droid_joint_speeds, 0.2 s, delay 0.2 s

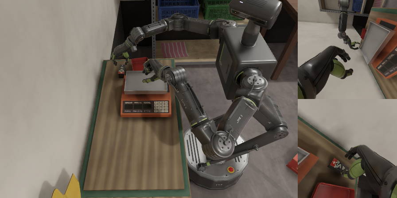R joints 79 40 -75 80 54 -65 43, 651 -231 103, 6 0 -100, 100 0 6, 47, tips 15 16 124, 24 78 125, 6 78 125, -10 40 66, -22 39 60. L joints 80 54 -55 118 88 -53 -45, 492 102 292, 72 -19 -67, 11 98 -17, 31, tips 14 -23 124, 23 -70 125, 6 -70 125, -10 -40 66, -22 -39 59. Torso joints 354. Base. Camera 470 883 1012, 1 -66 -75, -100 1 -3

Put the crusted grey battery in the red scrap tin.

[-0.01, 0.00, 0.00, -0.01, 0.00, 0.01, -0.01, 0.51, 0.000, 0.000, 0.000, 0.000, 0.000, 0.000, 0.000, 0.000, 0.000, 0.000, 0.000, 0.000, 0.000, 0.000, 0.000, -0.01, 0.00, 0.00, 0.00, 0.00, 0.00, 0.00, 0.67, 0.000, 0.000, 0.000, 0.000, 0.000, 0.000, 0.000, 0.000, 0.000, 0.000, 0.000, 0.000, 0.000, 0.000, 0.000, 0.001, 0.000, 0.000, 0.00]
